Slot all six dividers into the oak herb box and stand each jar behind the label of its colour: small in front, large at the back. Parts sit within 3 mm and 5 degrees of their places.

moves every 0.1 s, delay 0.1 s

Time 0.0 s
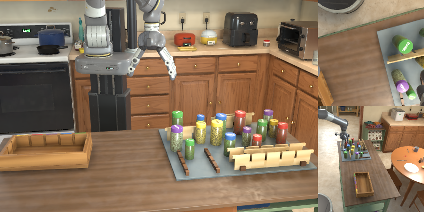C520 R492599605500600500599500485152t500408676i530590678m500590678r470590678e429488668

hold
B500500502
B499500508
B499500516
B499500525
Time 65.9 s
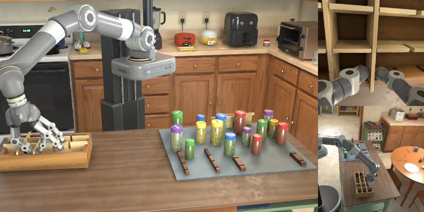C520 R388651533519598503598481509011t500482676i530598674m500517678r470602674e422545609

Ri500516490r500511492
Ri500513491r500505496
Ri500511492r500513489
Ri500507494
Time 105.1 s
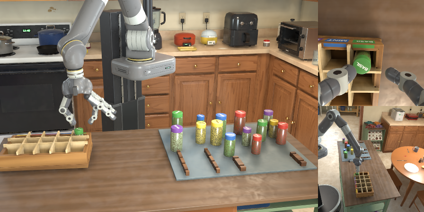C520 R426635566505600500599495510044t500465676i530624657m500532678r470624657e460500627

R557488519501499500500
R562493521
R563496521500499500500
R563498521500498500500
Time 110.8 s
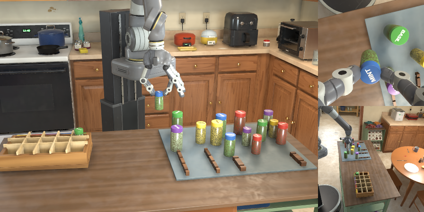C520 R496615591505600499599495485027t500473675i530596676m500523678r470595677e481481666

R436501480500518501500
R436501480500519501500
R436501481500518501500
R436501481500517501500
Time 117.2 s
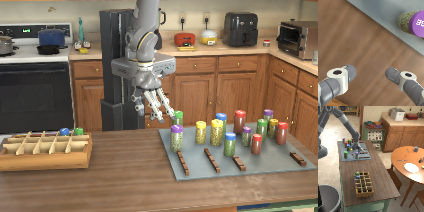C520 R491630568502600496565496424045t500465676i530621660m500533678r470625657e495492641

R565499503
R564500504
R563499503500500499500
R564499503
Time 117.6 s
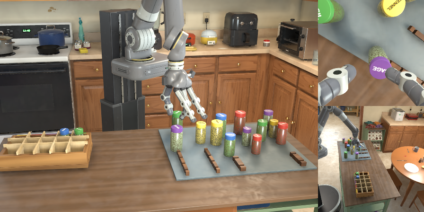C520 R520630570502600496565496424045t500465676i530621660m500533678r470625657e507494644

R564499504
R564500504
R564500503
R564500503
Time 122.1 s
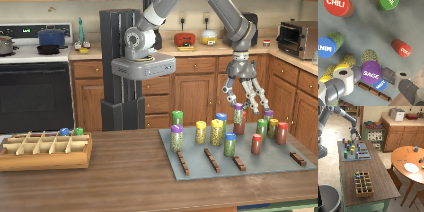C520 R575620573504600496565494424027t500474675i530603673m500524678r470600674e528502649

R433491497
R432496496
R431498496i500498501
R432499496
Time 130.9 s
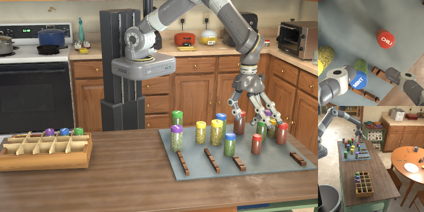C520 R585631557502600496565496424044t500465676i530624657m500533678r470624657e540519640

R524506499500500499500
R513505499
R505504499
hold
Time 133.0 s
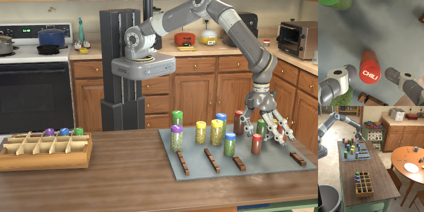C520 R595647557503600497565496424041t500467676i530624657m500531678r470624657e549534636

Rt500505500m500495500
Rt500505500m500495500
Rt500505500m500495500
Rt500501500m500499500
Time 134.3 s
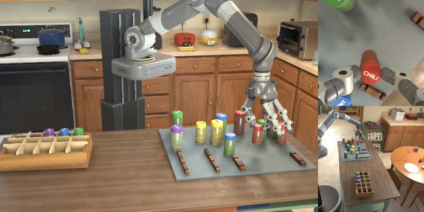C520 R594634557503600496565495424027t500474675i530609668m500524677r470608669e546529637

R459465501i500492505r500493504
R446473501i500492504r500494503
R439483501i500491504r500495503
R436489501i500493503r500496502
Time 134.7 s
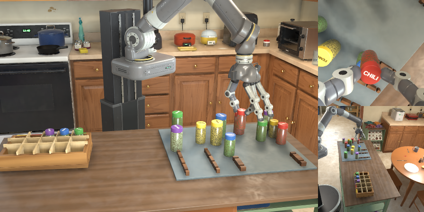C520 R574620557504600496565495424027t500474675i530600674m500524677r470601674e536513642

R435494501e475478505
R435497502
R436499502r500498501
R435499501
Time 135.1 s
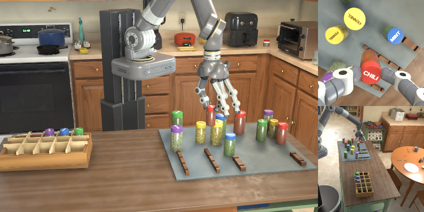C520 R546618558504600496565495424027t500474675i530595676m500524677r470597675e524502644

R435499502
R436500502
R436500502
R435500501
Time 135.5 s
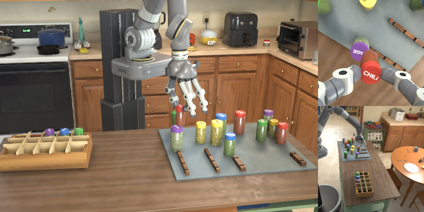C520 R517618558504600496565495424027t500474675i530595676m500524677r470596676e511496644

R436499501
R436499502
R436500502e482499493
R435500501
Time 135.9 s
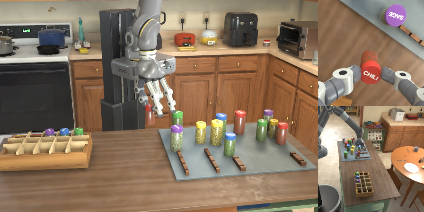C520 R488618559504600497565495424027t500474675i530595676m500524677r470596676e500492641

R436500502
R436499502
R436499502
R436500502
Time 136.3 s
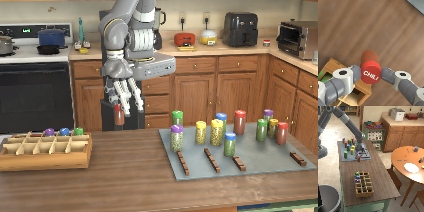C520 R459618559503600497565495424027t500474675i530595676m500524677r470596676e491493637

R436500501
R436500501
R435500502
R435500502e474513482
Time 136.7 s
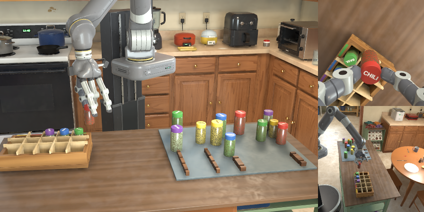C520 R430618560504600497565495424027t500474675i530595676m500524677r470596676e479496630

R436500502e473515481
R436501502
R437503502
R441504502
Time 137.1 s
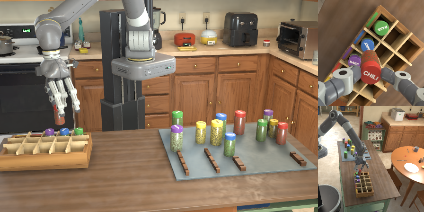C520 R401618560503600497565496424027t500474675i530595676m500524677r470596676e466503621

R450505501
R463505501
R477506501
R488506501
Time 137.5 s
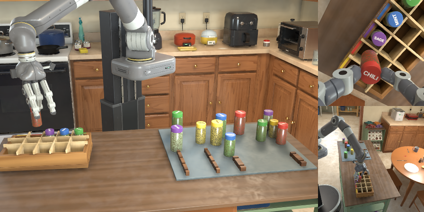C520 R381621560504600497565496424027t500474675i530595676m500524677r470596676e452511616

R495504500
hold
hold
hold
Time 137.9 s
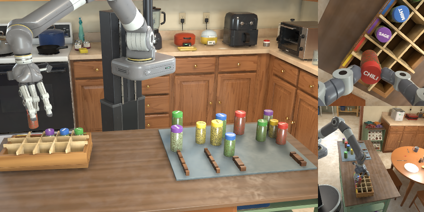C520 R379622560503600497565496424027t500474675i530595676m500524677r470596676e450513615

R500505501
R500512502499500500500
R501517502
R500518501
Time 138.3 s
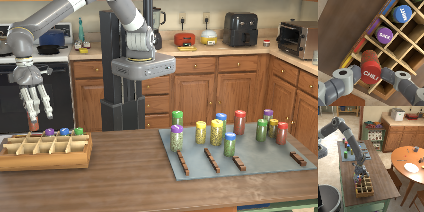C520 R379626561503600496565495424027t500474675i530595676m500524677r470596676e450513615

R500518500
R500518500
R500521500e499510492
R501524500
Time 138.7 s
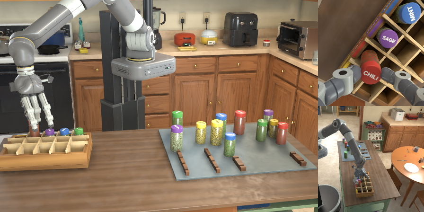C520 R379634561503600496565495424027t500474675i530595676m500524677r470596676e448516613

R501523500
R500518501
R500511501
R500507500
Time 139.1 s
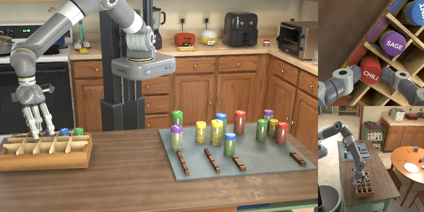C520 R379644561503600496565495424027t500474675i530595676m500524677r470596676e447521609

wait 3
Rt500511496m500483494
Rt500504499m500494499
Rt500499500m500501500
Rt500498500m500502500
Rt500497500m500503500
Rt500496500m500504500
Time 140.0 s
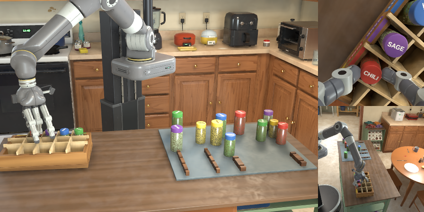C520 R379645561503600496565495424031t500472676i530595676m500526678r470596676e446522609

Rt500494500i500514493m500506500r500514492
Ri500520489r500517490
Ri500517490r500516490
Rt500497500i500515490r500515489
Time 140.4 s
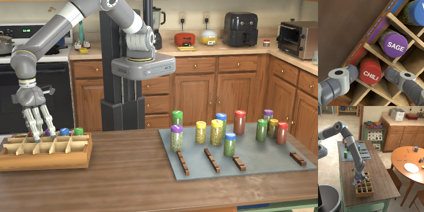C520 R379645561503600496565495424041t500467675i530609669m500532678r470609669e446522609

Ri500511492r500513490
Rt500497501i500510493
R499498501t500497501r500505496
R499491501r500502498
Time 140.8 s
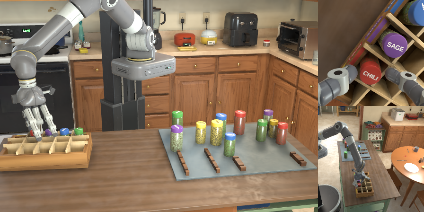C520 R379645561503600496565495424042t500466675i530623658m500532678r470623658e446522609

R501483501t500497501i500501499
R511478501t500499500
R524478502t500501500
R541482504
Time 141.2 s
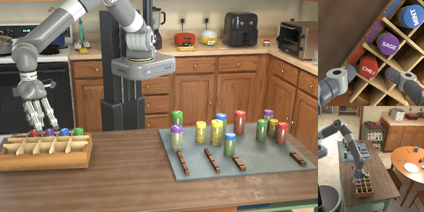C520 R382637561503600495565495424045t500464676i530623658m500532678r470624657e448517611

R555486507501499500500
R562490508e540475516
R564494508500499500500e539478517
R566497508
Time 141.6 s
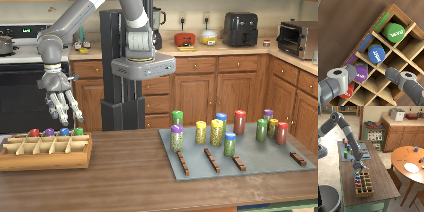C520 R406632565502600495565495424044t500465676i530623658m500532678r470624657e463506618

R565498509501499499500
R565499509501498499500
R565499508
R565499508501498500500
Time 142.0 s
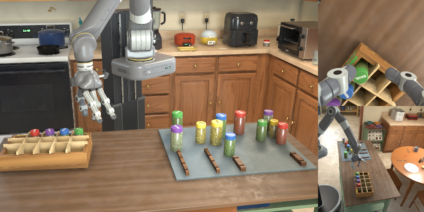C520 R436631569503600495567495426044t500465676i530623658m500532678r470624657e478497628

R565499509
R565500509501498499500e526492520
R565500508
R565500508501498499500
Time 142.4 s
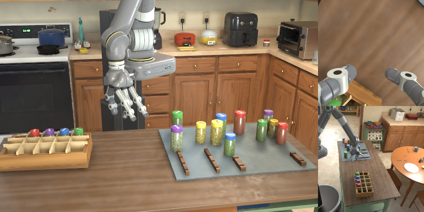C520 R465631573503600496569495427044t500465676i530623658m500532678r470624657e490492638

R565499508
R565499508500498500500
R565499508500498500500
R565500509500498499500
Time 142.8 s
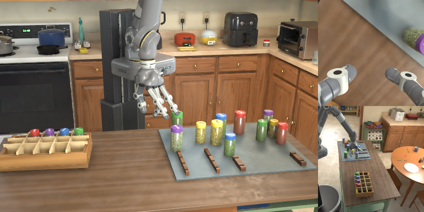C520 R494630577503600496571496429044t500465676i530623658m500532678r470624657e499490646

R564500509500498499500
R564499508500498499500e525505511
R565499508500498499500
R565499508500498500500
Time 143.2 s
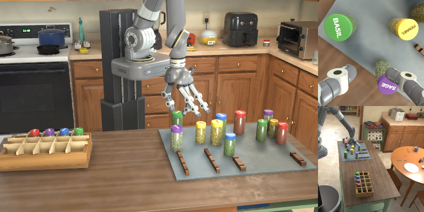C520 R523630581503600496572495431044t500465676i530623658m500532678r470624657e509491652

R564500508500498500500
R565500508500498499500
R565500509
R565499508500498499500
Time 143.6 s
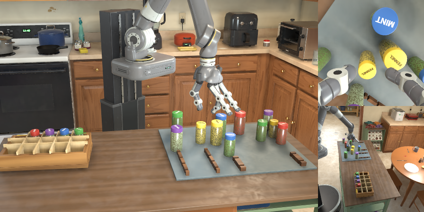C520 R552630585503600497574496433044t500465676i530623658m500532678r470624657e521496656

R565499508
R565500508500499499500e530519507
R565500509500498499500
R565500509
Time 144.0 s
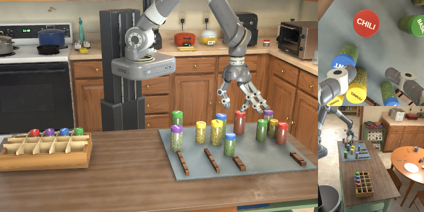C520 R581630589503600497575496434044t500465676i530623658m500532678r470624657e534503659

R564501508500499499500
R561503507
R556505507500499499500
R544505506
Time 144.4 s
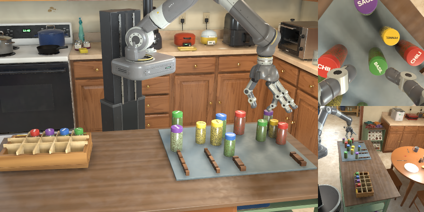C520 R609631593503600498576497435044t500465676i530623658m500532678r470624657e547515660

R531506504
R518506502
R509505500
R503503499
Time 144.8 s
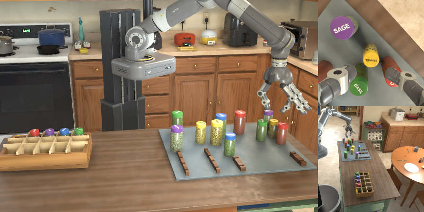C520 R622633595503600498577496436044t500465676i530623658m500532678r470624657e554525659

hold
R499500500
hold
R500501500
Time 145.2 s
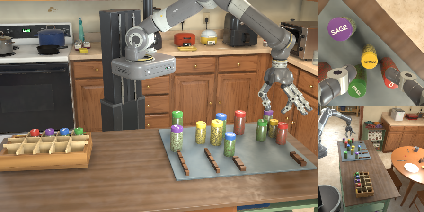C520 R622634594503600498577496436044t500465676i530623658m500532678r470624657e554525658

R500508499
R499516499
R499523499
R500526499e508514500
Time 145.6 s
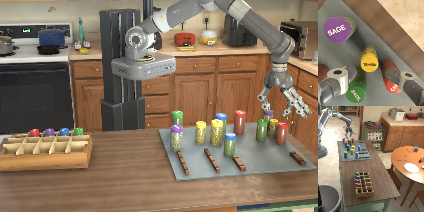C520 R622639594503600498577496436044t500465676i530623658m500532678r470624657e555527658

R500521500e506511501
R500513500
R499505499
R499502500
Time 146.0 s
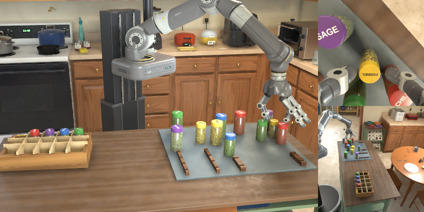C520 R622647594503600498577496436044t500465676i530623658m500532678r470624657e557532657

hold
hold
Rt500505500m500496501
Rt500506500
Rm500495500
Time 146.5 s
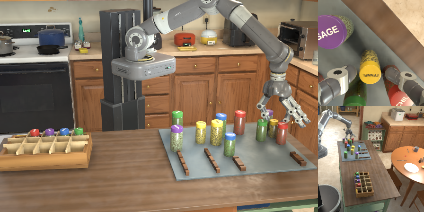C520 R622647594504600497577496436043t500466676i530623658m500532678r470624657e557532657

Rt500506500m500494500
Rt500506500m500494500
Rt500506500m500494500
Rt500503499m500495498
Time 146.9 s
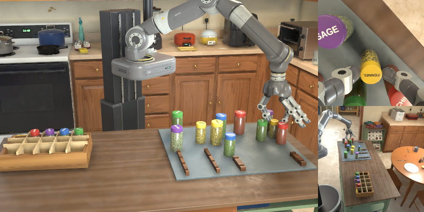C520 R622647594504600497577496436030t500472676i530623658m500526679r470624657e557532657

R500500500t500508497i500498501m500486495r500495504
Rt500513495i500495505m500478491r500493506
Rt500516494i500492507m500476491r500492506
R500498500t500516494i500492506m500476491r500492506
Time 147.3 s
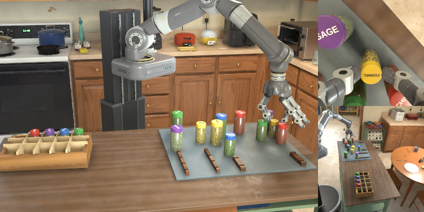C520 R622647594503600497577496436028t500474676i530619662m500525678r470621660e557532657

R500490500i500492506r500492506
R500480500i500493505r500492505
R499466500i500494504r500492505
R498455500i500497502r500492505
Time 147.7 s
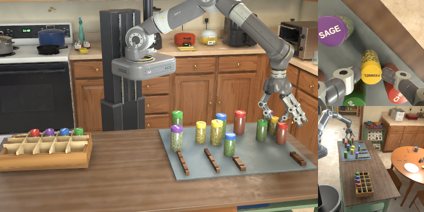C520 R622643594504600497577496436027t500474676i530610669m500525678r470611667e556529658

R489453498i500497502r500492505
R477457497r500492505
R461465495r500491504
R447474493500499501500
